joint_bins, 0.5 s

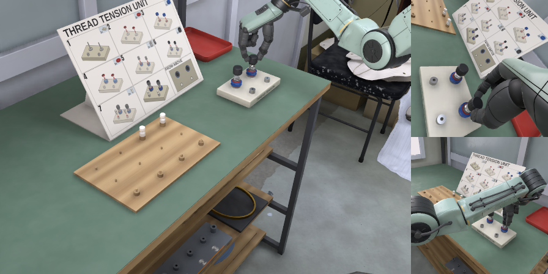R joints 20 28 80 33 -91 -61, 679 -87 94, 0 0 -100, 68 73 0, 11, tips 15 35 149, 25 75 150, 8 54 84, -13 50 74. Torso joints 761. Camera 4 1029 721, 48 -64 -59, -77 -63 6

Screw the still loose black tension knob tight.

128 128 127 128 128 128 43 124 117 130 129 139 130 128 128 128 128 128 128 128
